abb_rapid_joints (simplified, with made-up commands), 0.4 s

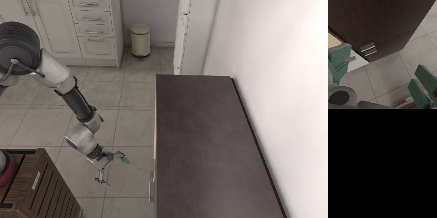R joints 71 38 129 56 -25 1, 299 -564 786, -18 -53 -83, -78 59 -20, 112. Camera -159 -710 1684, 69 -6 -72, -3 -100 5
MoveAbsJ [70.8,37.5,129.0,56.0,-24.5,1.0], v10, fine, tool0;
g_MoveTo 111.9;

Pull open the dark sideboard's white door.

MoveAbsJ [67.3,43.4,126.7,52.5,-29.2,3.8], v100, fine, tool0;
g_MoveTo 112.0;
